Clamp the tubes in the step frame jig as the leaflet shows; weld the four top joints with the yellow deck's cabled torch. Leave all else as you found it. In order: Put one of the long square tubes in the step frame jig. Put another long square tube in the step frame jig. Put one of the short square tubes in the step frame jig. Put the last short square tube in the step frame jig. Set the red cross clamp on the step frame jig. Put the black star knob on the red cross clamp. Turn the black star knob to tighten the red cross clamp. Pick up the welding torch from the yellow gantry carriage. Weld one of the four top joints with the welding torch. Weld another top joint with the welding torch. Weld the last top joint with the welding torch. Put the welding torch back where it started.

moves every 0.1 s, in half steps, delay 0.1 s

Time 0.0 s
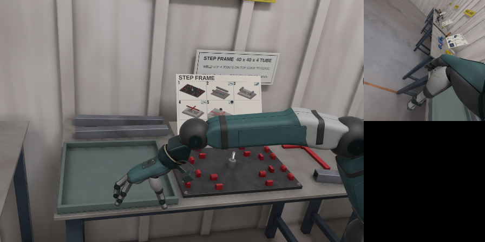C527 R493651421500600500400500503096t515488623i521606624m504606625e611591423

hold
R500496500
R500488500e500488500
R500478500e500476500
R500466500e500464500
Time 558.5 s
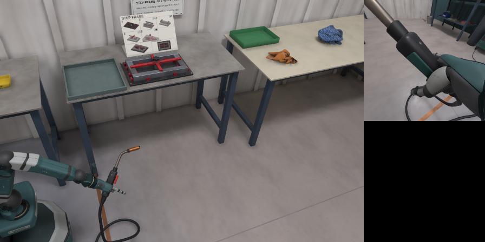C543 R413867496518585549586510451059t520514626i526641599m505533590e301777470

R500454489e497458499
R500456489e499458498
R500454489e497458499
R500452489e497458497
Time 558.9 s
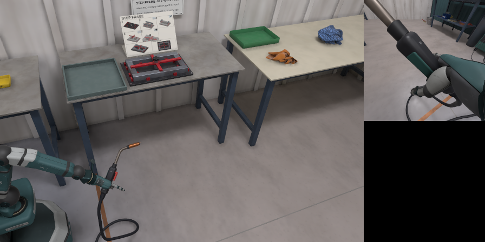C543 R413858496518585549586510451059t520514626i526641599m505533590e301769470

R500452489e497458499
R500454489e499458498
R500454489e499458498
R500450489e497456497
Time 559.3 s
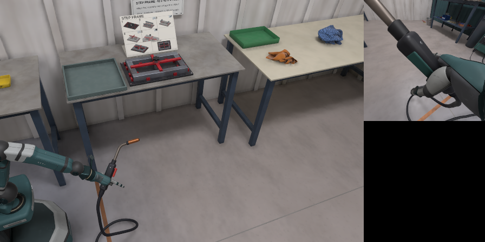C543 R413849496518585549586510451059t520514626i526641599m505534590e301760470

R500450489e497456499
R500452489e499456498
R500454489e499456498
R501450488e497456499
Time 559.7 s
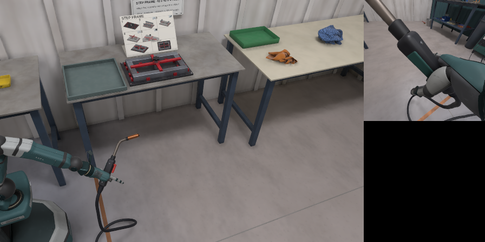C543 R413839496518585549586510451059t520514626i526641599m505534591e301751471

R501450488e497456497
R499452487e497456497
R499454487e497456499
R501450488e497456497
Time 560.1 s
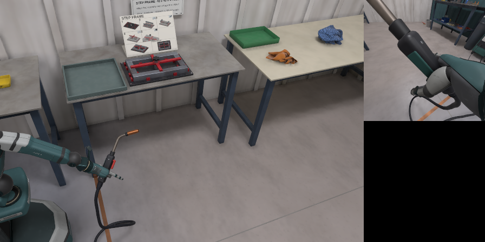C543 R413831496518585549586510451059t520514626i526641599m505534591e301742470

R501450488e497456499
R500450489e497456497
R499452487e497456497
R499452487e497456497
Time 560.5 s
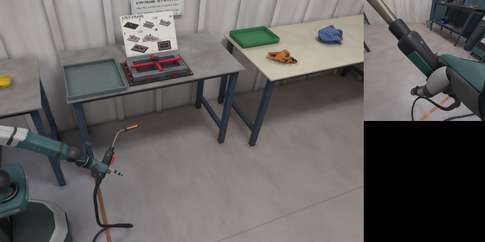C543 R413822496518585549586510451059t520514626i526641599m505534591e301733471

R499450487e497456497
R501450488e497456499
R501452488e499456498
R499452487e497456499
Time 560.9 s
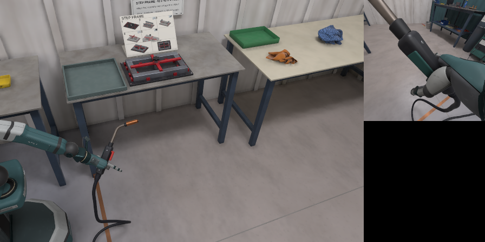C543 R414813496518585549586510451059t520514626i526641599m505534591e301724471

R499452487e497456497
R501452487e497456499
R501452487e499456498
R501448487e497456497
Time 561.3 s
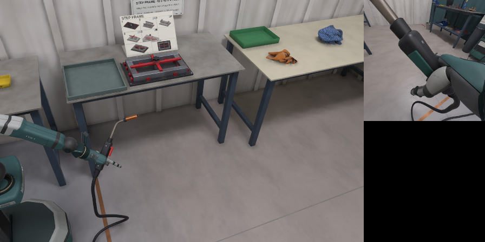C543 R413805496518585550586510451059t520514626i526641599m505534591e301715471

R499450487495500502500e497456497
R499452487e499456498
R501458487e501456497
R501462487e502458499
